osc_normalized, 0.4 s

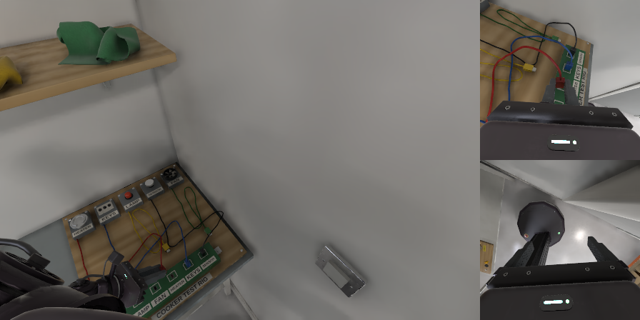R 166 -217 105, 0 0 -100, 0 -100 0, 110. L 258 349 75, 70 -33 -64, -30 -94 16, 17. Base. Head 23 46. Camera 125 34 798, 64 27 -71, 39 -92 0

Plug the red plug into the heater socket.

[0.000, 0.000, 0.000, 0.000, 0.000, 0.000, -1.00, -0.006, -0.090, -0.083, 0.113, -0.294, -0.237, 1.00, 0.000, 0.000, 0.000, 0.000, 0.000]
